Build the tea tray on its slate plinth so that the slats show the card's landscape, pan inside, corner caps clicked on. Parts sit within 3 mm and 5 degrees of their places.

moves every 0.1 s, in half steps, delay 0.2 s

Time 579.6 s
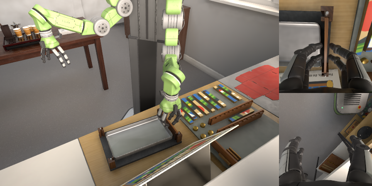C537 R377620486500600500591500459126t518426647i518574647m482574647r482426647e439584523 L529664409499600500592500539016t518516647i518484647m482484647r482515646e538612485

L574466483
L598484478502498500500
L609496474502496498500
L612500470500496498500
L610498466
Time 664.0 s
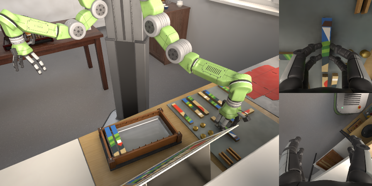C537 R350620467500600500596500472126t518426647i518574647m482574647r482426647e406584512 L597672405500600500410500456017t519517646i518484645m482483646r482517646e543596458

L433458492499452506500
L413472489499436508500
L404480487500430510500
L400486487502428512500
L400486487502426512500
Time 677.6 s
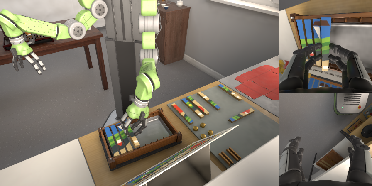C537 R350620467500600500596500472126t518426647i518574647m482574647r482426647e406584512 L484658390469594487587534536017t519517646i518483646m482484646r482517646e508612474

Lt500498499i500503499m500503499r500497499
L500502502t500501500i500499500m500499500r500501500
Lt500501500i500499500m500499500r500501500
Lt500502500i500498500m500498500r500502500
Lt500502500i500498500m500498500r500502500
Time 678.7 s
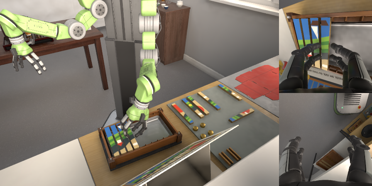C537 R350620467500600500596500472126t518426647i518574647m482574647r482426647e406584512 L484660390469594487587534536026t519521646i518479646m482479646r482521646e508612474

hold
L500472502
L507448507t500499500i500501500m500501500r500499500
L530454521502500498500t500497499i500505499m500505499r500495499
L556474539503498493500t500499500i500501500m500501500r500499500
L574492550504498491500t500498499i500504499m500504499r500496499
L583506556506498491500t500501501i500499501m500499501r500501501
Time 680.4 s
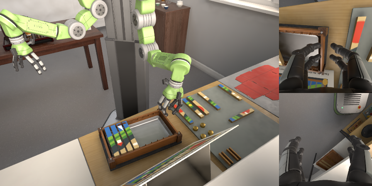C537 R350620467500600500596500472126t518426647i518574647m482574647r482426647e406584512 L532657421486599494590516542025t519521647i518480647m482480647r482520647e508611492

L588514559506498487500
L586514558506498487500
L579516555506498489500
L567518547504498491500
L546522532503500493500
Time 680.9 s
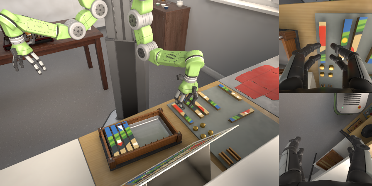C537 R350620467500600500596500472126t518426647i518574647m482574647r482426647e406584512 L553661435494600497590506544025t519521647i518480647m482480647r482520647e506611493

L526528518
L510520508
L503506504
hold
hold
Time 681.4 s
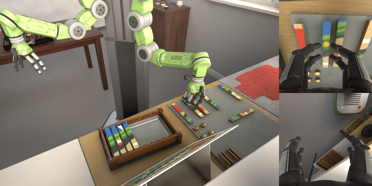C537 R350620467500600500596500472126t518426647i518574647m482574647r482426647e406584512 L566667443499600500590501544025t519521647i518480647m482480647r482520647e507611492

L504512497
L507522493
L505524493
L500520500
L500510502500500498500
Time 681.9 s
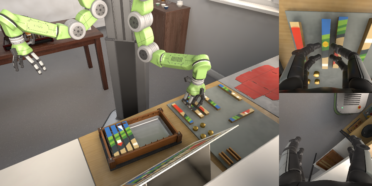C537 R350620467500600500596500472126t518426647i518574647m482574647r482426647e406584512 L567670442500600500590501544025t519521647i518480647m482480647r482520647e508612492

hold
hold
Lt500497500i500503500m500503500r500497500
Lt500497499i500503499m500504499r500497499
Lt500494498i500508497m500509497r500492497
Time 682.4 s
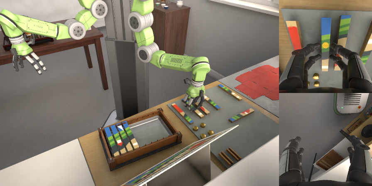C537 R350620467500600500596500472126t518426647i518574647m482574647r482426647e406584512 L567672442500600500590500544025t519521647i518480647m482480647r482520647e508612492

Lt500499500i500501500m500501500r500499500
Lt500497499i500504499m500505499r500495499
Lt500493498i500509497m500510497r500490497
Lt500491496i500513495m500514495r500487495
Lt500491497m500513495
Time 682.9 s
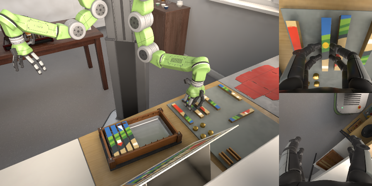C537 R350620467500600500596500472126t518426647i518574647m482574647r482426647e406584512 L567672442500600500590500544019t519518646i518482646m482483646r482517646e508612492

Lt500492497i500512496
hold
hold
L500472502
L500444500
L496432499
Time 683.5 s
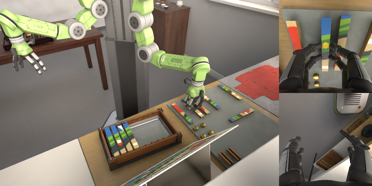C537 R350620467500600500596500472126t518426647i518574647m482574647r482426647e406584512 L567672442500600500590500544017t519516646i518483646m482483646r482517646e508612492

L489434494500500502500
L466448478499500506500
L438470460497502509500
L422486449496502511500
L415494444494502511500
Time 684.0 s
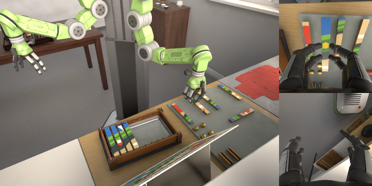C537 R350620467500600500596500472126t518426647i518574647m482574647r482426647e406584512 L565657441500600499589500545017t519516646i518483646m482483646r482517646e508610491

L413496442494502511500
L413496442494502513500
L414496442494502513500
L414496442494502513500
L413496442494502513500
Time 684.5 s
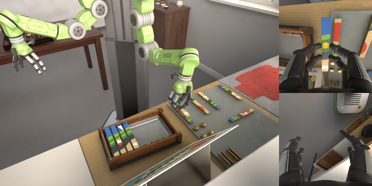C537 R350620467500600500596500472126t518426647i518574647m482574647r482426647e406584512 L541654425490599496590511542017t519516646i518483646m482483646r482517646e508610492

L413496442494502513500
L413496444492502512500
L413496444492502512500
L413496442492502514500
L414494442494502513500
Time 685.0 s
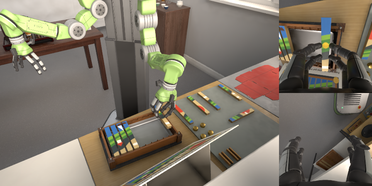C537 R350620467500600500596500472126t518426647i518574647m482574647r482426647e406584512 L520654411481598492589520540017t519516646i518483646m482483646r482517646e510612487

L421496447494500511500
L429500454494500511500
L450508468
L473516483497500505500
L489512494
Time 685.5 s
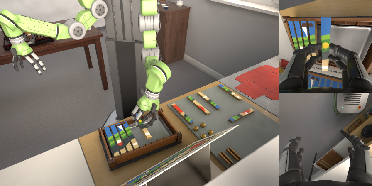C537 R350620467500600500596500472126t518426647i518574647m482574647r482426647e406584512 L495653395471595488587531538017t519516646i518483646m482483646r482517646e509612478

hold
L500498500
hold
L500500500498500502500
L502506502498502502500
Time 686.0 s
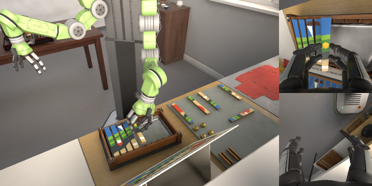C537 R350620467500600500596500472126t518426647i518574647m482574647r482426647e406584512 L491656393469594487587533537017t519516646i518483646m482483646r482517646e509612476

L502512502
L502514502
L502512502
L500510502
L500510502t500494498i500509497m500510496r500491497
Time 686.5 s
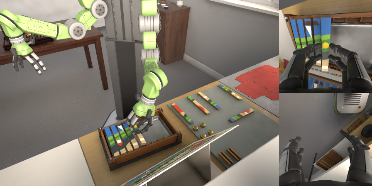C537 R350620467500600500596500472126t518426647i518574647m482574647r482426647e406584512 L491658392468594487587535536017t519516646i518483646m482483646r482517646e509613477

Lt500498499i500503499m500503499r500497499
Lt500501500i500499500m500499500r500501500
Lt500501500i500499500m500499500r500501500
Lt500502500i500498500m500498500r500502500
Lt500502500i500498500m500498500r500502500
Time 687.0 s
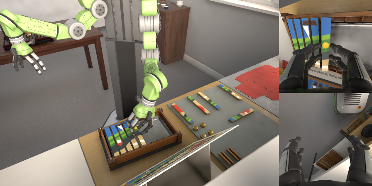C537 R350620467500600500596500472126t518426647i518574647m482574647r482426647e406584512 L491660392468594486587535536020t519518646i518482646m482482646r482518646e509613477

hold
Lt500502500i500498500m500498500r500502500
Lm500498500
hold
Lr500501500
Lt500501500
hold
L500494502
L502472502
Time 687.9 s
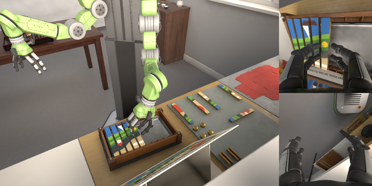C537 R350620467500600500596500472126t518426647i518574647m482574647r482426647e406584512 L491660392468594486587535536027t519522646i518479646m482478646r482522646e509613477

L509450504t500498500i500501500m500501500r500499500
L532452521502500498500i500503499m500504499r500496499
L560472538504500497500t500499500i500501500m500501500r500499500
L580492551503500495500t500498500i500503500m500504500r500497500
L591504557503500493500t500495499i500507498m500508498r500493498
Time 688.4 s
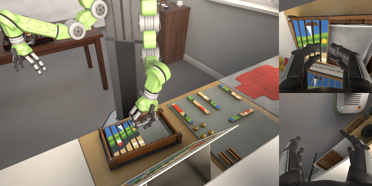C537 R350620467500600500596500472126t518426647i518574647m482574647r482426647e406584512 L496652395469594487587533537024t519520646i518480646m482480646r482520646e509612477

L594508558505498493500t500499500i500501500m500502500r500499500
L594510558505498493500t500502501i500497501m500497501r500503501
L593510556505500493500t500503501
L594510558505500493500
L594508558504498491500m500498500
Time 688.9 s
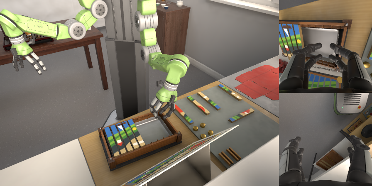C537 R350620467500600500596500472126t518426647i518574647m482574647r482426647e406584512 L520653410474596489588529538022t519519646i518482646m482482646r482519646e510612486

L594508558504498491500
L594510558504500491500
L594510558505500493500
L594510558505500493500
L594510558504498491500
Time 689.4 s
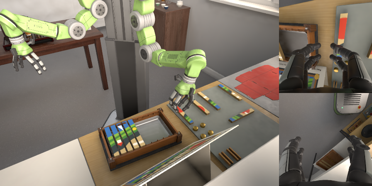C537 R350620467500600500596500472126t518426647i518574647m482574647r482426647e406584512 L545655425479597491589522540024t519520647i518480646m482480647r482520647e510611489

L594508558504498491500
L594508558504500491500
L594508558504500491500
L596508558504498491500
L594508558505498493500
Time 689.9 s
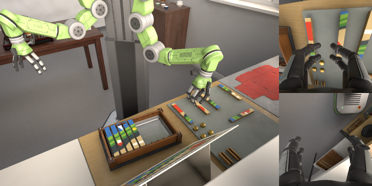C537 R350620467500600500596500472126t518426647i518574647m482574647r482426647e406584512 L570657440485599494590516541024t519520647i518480646m482480647r482520647e516609486

L594508558503500491500
L594508558503500491500
L594508558504498491500
L594508558504498491500
L594508558504500491500
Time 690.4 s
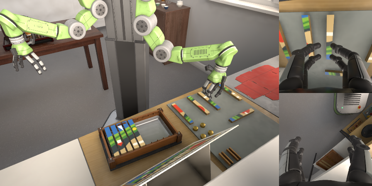C537 R350620467500600500596500472126t518426647i518574647m482574647r482426647e406584512 L596660455491599496590510543024t519520647i518480646m482480647r482520647e528608484

L594508558504500491500
L591508557503498491500
L587508554503498491500
L578510549
L553518533503500493500
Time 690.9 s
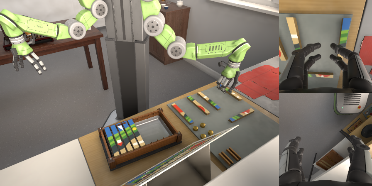C537 R350620467500600500596500472126t518426647i518574647m482574647r482426647e406584512 L620662469497600499590504544024t519520647i518480646m482480647r482520647e545603484

L527526517
L508520509
L503504504
hold
hold
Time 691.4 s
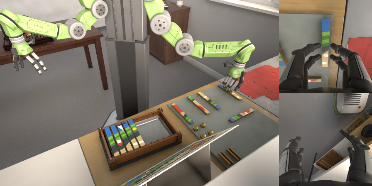C537 R350620467500600500596500472126t518426647i518574647m482574647r482426647e406584512 L631667476500600500590500544024t519520647i518480646m482480647r482520647e555599485

hold
hold
L498510500
L498520500500498500500
L498524500
L500518502
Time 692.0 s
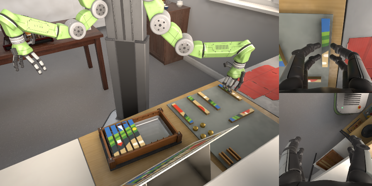C537 R350620467500600500596500472126t518426647i518574647m482574647r482426647e406584512 L631668476500600500590500544024t519520647i518480646m482480647r482520647e554600485

L500510502
hold
hold
Lt500497500i500502500m500503500r500497500
Lt500498499m500503499r500497499
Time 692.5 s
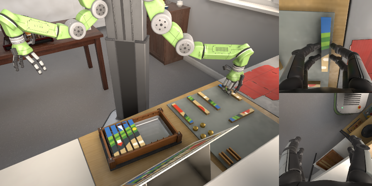C537 R350620467500600500596500472126t518426647i518574647m482574647r482426647e406584512 L631672476500600500589500545024t519520647i518480646m482480647r482520647e555600485

L498498500t500495498i500507498m500508498r500492498
Lt500498500i500503500m500503500r500497500
Lt500497500i500504499m500504499r500496499
Lt500494498i500508497m500509497r500491497
Lt500491496i500512495m500513495r500487495
hold
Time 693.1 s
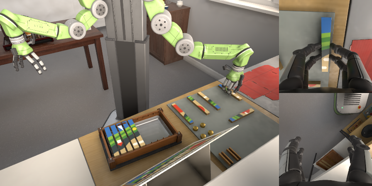C537 R350620467500600500596500472126t518426647i518574647m482574647r482426647e406584512 L631672475500600500589500545019t519518647i518482646m482482647r482518647e555600485

hold
L496468501t500493498
L489442496
L466444480498500502500i500511496
L434462461497502505500
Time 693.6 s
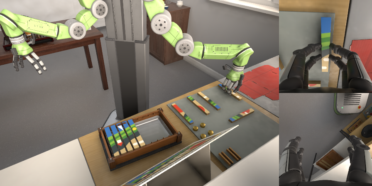C537 R350620467500600500596500472126t518426647i518574647m482574647r482426647e406584512 L630670475500600500589500545017t519516646i518483646m482483646r482517646e554600485

L414476448497502507500
L405484444497502509500
L402490440497500509500
L402492440496500509500
L402492440496502509500
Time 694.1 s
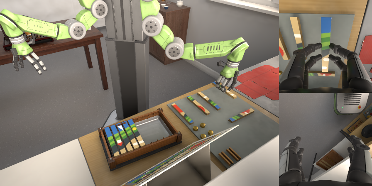C537 R350620467500600500596500472126t518426647i518574647m482574647r482426647e406584512 L613660465497600498590504544017t519516646i518483646m482483646r482517646e541605484

L402490442496502509500
L402490440496502509500
L402490440496502509500
L400492441498502511500
L402492442497500509500
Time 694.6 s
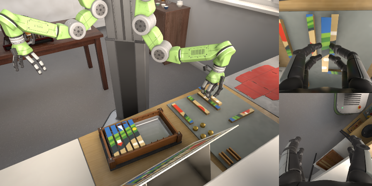C537 R350620467500600500596500472126t518426647i518574647m482574647r482426647e406584512 L587658449491599496590510543017t519516646i518483646m482483646r482517646e524608484

L402490442496500509500
L402490442494502509500
L402490442496502509500
L402490440496502509500
L402490440496500509500
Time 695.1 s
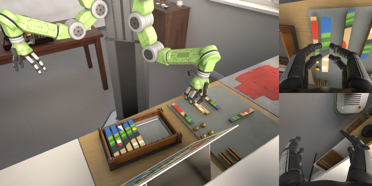C537 R350620467500600500596500472126t518426647i518574647m482574647r482426647e406584512 L561656434485599493590517541017t519516646i518483646m482483646r482517646e514609487

L402492442496500509500
L402490442496502509500
L402490440496502509500
L402490440496502509500
L402488442494500509500
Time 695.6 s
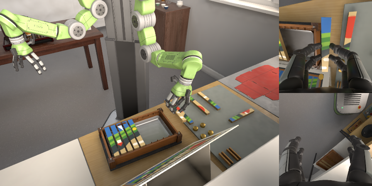C537 R350620467500600500596500472126t518426647i518574647m482574647r482426647e406584512 L535654418478597491589523540017t519517646i518483646m482483646r482517646e511611488

L402488442494500509500
L405490444496502509500
L414496448496502509500
L427504456496500509500
L452518472
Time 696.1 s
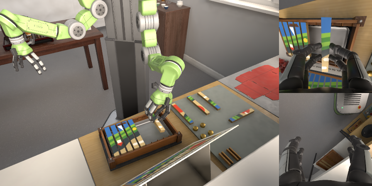C537 R350620467500600500596500472126t518426647i518574647m482574647r482426647e406584512 L509651402472595489588530538017t519517646i518483646m482483646r482517646e511612482

L476528488
L491520497
L498506500
hold
L500500502498500500500
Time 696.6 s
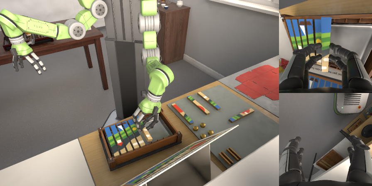C537 R350620467500600500596500472126t518426647i518574647m482574647r482426647e406584512 L498656395469594487586534537017t519517646i518483646m482483646r482517646e510613478

hold
Lt500492497i500510497
hold
L500506502
L500512502502502500500
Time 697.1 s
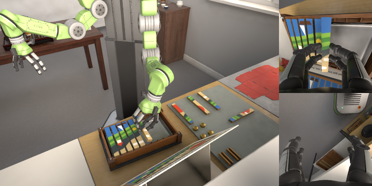C537 R350620467500600500596500472126t518426647i518574647m482574647r482426647e406584512 L498656395469594486586534537017t519516646i518483646m482483646r482517646e510613479

L500514502
L500512502
L500512502
L500510502t500494498i500508498m500509497r500491497
L500506502t500498499i500503499m500503499r500497499
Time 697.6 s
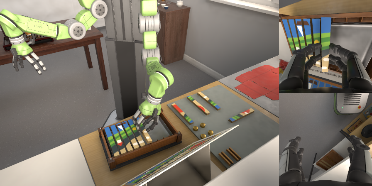C537 R350620467500600500596500472126t518426647i518574647m482574647r482426647e406584512 L498659395469594488587534537017t519516646i518483646m482483646r482517646e510613479

Lt500501500i500499500m500499500r500501500
Lt500501500i500499500m500499500r500501500
Lt500502500i500498500m500498500r500502500
Lt500502500i500498500m500498500r500502500
Lt500502500
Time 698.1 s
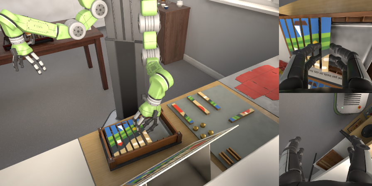C537 R350620467500600500596500472126t518426647i518574647m482574647r482426647e406584512 L498661395469594488587534537021t519518646i518481646m482482646r482518646e510613479

Lt500502500r500502500
Lm500499500
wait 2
L502472502
L509448506
L532452523502500498500t500497499i500505499m500505499r500495499
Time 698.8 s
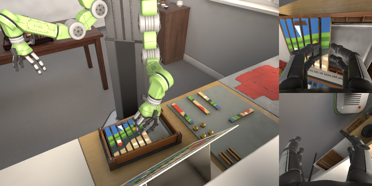C537 R350620467500600500596500472126t518426647i518574647m482574647r482426647e406584512 L498661395469594488587534537025t519521646i518480646m482480646r482521646e510613479

L558474540503498495500t500499500i500500501m500501500r500499500
L579492553505498493500t500498500i500504499m500504499r500496499
L587504558504498491500t500501501i500498501m500498501r500502501
L590510559504498491500
L590514561506500491500r500502501
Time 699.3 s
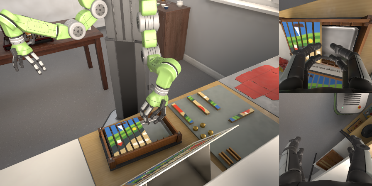C537 R350620467500600500596500472126t518426647i518574647m482574647r482426647e406584512 L506652401471595488587531538022t519519646i518481647m482482646r482519646e511612482

L592514561506500489500i500499500
L592512561504498489500
L590512561504498489500
L590512561506498491500
L592512561506498491500
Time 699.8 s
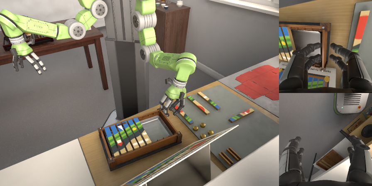C537 R350620467500600500596500472126t518426647i518574647m482574647r482426647e406584512 L533655418479597491589523540024t519520647i518480647m482480647r482520647e510612489

L592512561506498489500
L590512561506498489500
L590512561504498489500
L592510561504500489500
L592510563506500489500
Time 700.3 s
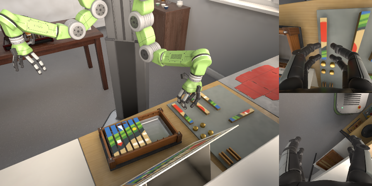C537 R350620467500600500596500472126t518426647i518574647m482574647r482426647e406584512 L557658434487599495590514542024t519520647i518480647m482480647r482520647e511611489

L592512561506498489500
L590512559504498489500
L583512556504498489500
L574514550504498491500
L551522536
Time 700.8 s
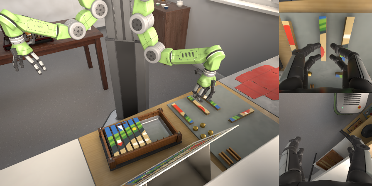C537 R350620467500600500596500472126t518426647i518574647m482574647r482426647e406584512 L582661449495600498590505543024t519520647i518480647m482480647r482520647e517610486

L526528520501500496500
L510520508501500496500
hold
hold
hold
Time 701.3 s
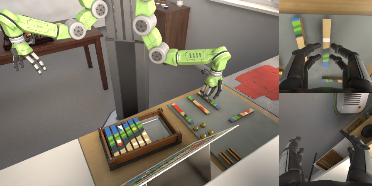C537 R350620467500600500596500472126t518426647i518574647m482574647r482426647e406584512 L593667457499600500590501544024t519520647i518480647m482480647r482520647e522611486

L500510502
L500522502
L500524502
L500518502
L500510500
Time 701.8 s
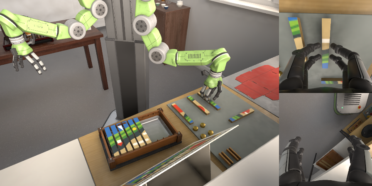C537 R350620467500600500596500472126t518426647i518574647m482574647r482426647e406584512 L593669457500600500590500544024t519520647i518480647m482480647r482520647e522611486

hold
hold
Lt500497500i500503500m500503500r500497500
L498500502t500497499i500504499m500504499r500496499
Lt500494498i500509497m500509497r500491497
Lt500499500i500501500m500501500r500499500
